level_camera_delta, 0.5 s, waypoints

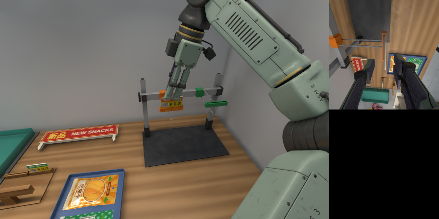R 21 202 417, -27 96 4, 18 8 -98, 38. Base. Head 9 33. Camera 1349, 0 55 84, 100 0 0

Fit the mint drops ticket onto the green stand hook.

R308529462502502481502 B500500500 E501500
